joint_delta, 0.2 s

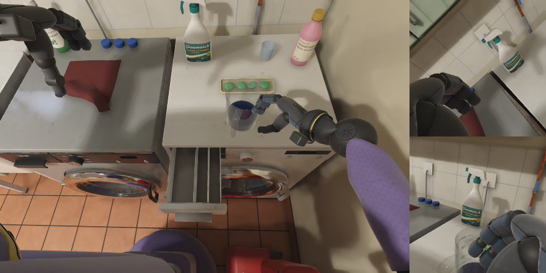R joints 11 58 -17 87 105 -39 -16, 484 -386 182, 11 58 -80, 97 10 20, 33, tips 17 16 106, 26 65 106, 7 65 106. L joints 95 8 -82 100 58 -98 88, 455 -37 398, 0 0 -100, -100 0 0, 83, tips 17 11 104, 26 -92 107, 7 -92 107. Torso joints 507. Camera 198 -274 634, 46 5 -88, 2 -100 -5

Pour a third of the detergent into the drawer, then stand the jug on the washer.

R398478586514596525475501t500500500i500500500m500500500
